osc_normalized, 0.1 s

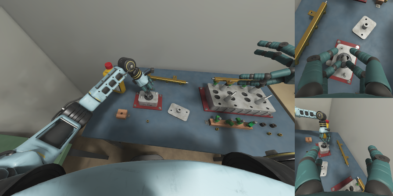R 383 -371 440, 70 63 -34, 71 -58 40, 112, tips 19 -66 131, 19 66 131, -19 66 131, -19 -66 131. L 531 -48 163, 5 -53 -84, -99 -11 1, 26, tips 19 21 131, 19 -21 131, -19 -13 130, -19 12 130. Base. Head -3 56. Camera 126 -7 648, 56 -3 -83, -5 -100 0

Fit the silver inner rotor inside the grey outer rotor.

[-0.001, 0.003, 0.001, 0.000, 0.000, 0.000, -1.00, 0.000, 0.000, 0.000, 0.000, 0.000, 0.000, 0.000, 0.000, 0.000, 0.000, 0.000, 0.000, 0.000, 0.002, -0.014, -0.004, -0.002, -0.002, 0.54, 0.000, 0.000, 0.000, 0.000, 0.000, 0.000, 0.000, 0.000, 0.000, 0.000, 0.000, 0.000, 0.000, 0.000, 0.000, 0.000, 0.000]
